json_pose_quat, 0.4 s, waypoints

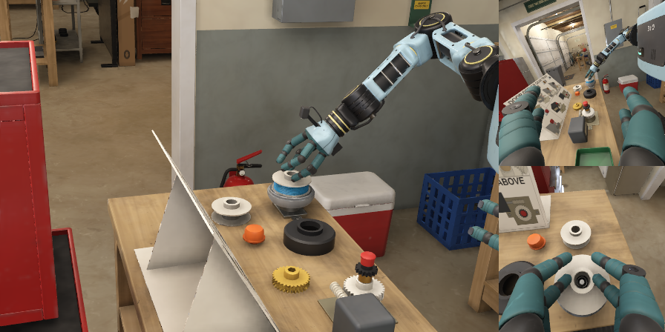R 464 -367 113, 72 -1 -70, -1 -100 1, 26, tips 19 -21 131, 19 21 131, -19 24 132, -19 -23 132. L 348 306 318, 20 -98 -7, -95 -17 -27, 112, tips 19 66 131, 19 -66 131, -19 -66 131, -19 66 131. Base. Camera 876 970 718, -21 -89 -40, -98 21 5
{"right": {"position": [0.464, -0.367, 0.113], "rotation": [0.004, 0.921, -0.001, 0.390], "gripper": 0.026, "thumb": [0.019, -0.021, 0.131], "index": [0.019, 0.021, 0.131], "middle": [-0.019, 0.024, 0.132], "ring": [-0.019, -0.023, 0.132]}, "left": {"position": [0.348, 0.306, 0.318], "rotation": [0.356, 0.497, -0.535, 0.582], "gripper": 0.112, "thumb": [0.019, 0.066, 0.131], "index": [0.019, -0.066, 0.131], "middle": [-0.019, -0.066, 0.131], "ring": [-0.019, 0.066, 0.131]}, "base": [0.000, 0.000, 0.000]}

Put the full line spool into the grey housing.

{"right": {"position": [0.464, -0.367, 0.093], "rotation": [0.004, 0.921, -0.001, 0.389], "gripper": 0.040, "thumb": [0.019, -0.033, 0.131], "index": [0.019, 0.033, 0.131], "middle": [-0.019, 0.010, 0.126], "ring": [-0.019, -0.010, 0.126]}, "left": {"rotation": [0.356, 0.497, -0.536, 0.582]}}
